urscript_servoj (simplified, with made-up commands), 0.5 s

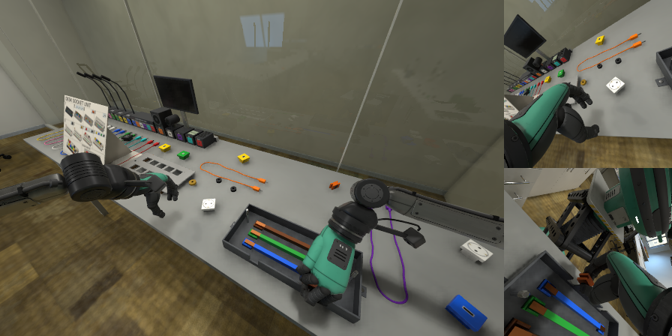R joints 75 59 -78 123 116 -80 -106, 304 -97 869, 8 29 -96, -94 34 2, 9, tips 17 35 123, 23 60 125, 5 59 125, -10 43 56, -22 42 51. L joints 48 88 -45 134 56 -62 53, 449 285 910, 1 -1 -100, -100 1 -1, 44, tips 15 -17 124, 24 -76 126, 6 -76 125, -10 -40 66, -21 -40 59. Torso joints 218. Base. Head 5 29. Camera 160 9 1280, 79 8 -61, 9 -100 -1
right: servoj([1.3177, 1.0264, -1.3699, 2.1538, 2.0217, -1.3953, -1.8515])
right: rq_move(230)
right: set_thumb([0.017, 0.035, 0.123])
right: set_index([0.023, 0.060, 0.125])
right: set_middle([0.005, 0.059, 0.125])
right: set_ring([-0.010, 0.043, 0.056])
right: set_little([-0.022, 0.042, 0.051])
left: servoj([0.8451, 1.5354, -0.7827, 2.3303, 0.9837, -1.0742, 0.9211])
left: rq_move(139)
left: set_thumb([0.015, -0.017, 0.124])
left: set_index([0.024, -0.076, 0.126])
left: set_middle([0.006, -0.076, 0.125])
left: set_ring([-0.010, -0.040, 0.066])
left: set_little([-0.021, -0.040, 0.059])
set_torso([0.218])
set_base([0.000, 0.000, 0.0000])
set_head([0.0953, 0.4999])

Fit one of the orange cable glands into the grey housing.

right: servoj([1.2180, 1.1430, -1.3209, 2.2035, 2.0466, -1.2815, -2.1617])
right: rq_move(255)
right: set_thumb([0.017, 0.068, 0.108])
right: set_index([0.021, 0.043, 0.117])
right: set_middle([0.005, 0.043, 0.116])
right: set_little([-0.021, 0.041, 0.051])
left: rq_move(138)
left: set_ring([-0.010, -0.040, 0.065])
left: set_little([-0.021, -0.039, 0.059])
